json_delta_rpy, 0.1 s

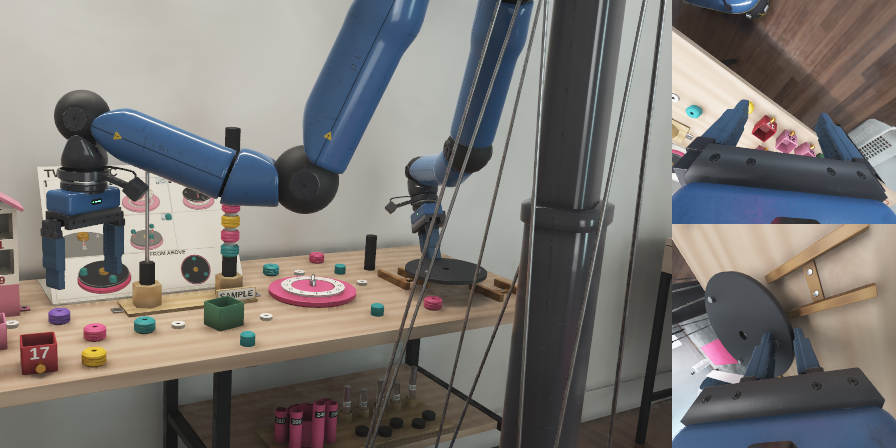R 292 -469 829, -36 34 -87, 63 -60 -50, 29. L 449 454 959, 0 0 -100, 0 100 0, 94. Base. Camera -376 1167 1273, 49 -85 -21, -86 -51 6

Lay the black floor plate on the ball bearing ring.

{"right": {"position": {"x": 21.4, "y": 18.7, "z": 3.2}, "rotation": {"roll": 0.5, "pitch": -0.2, "yaw": -3.0}, "grip": 0.00}}
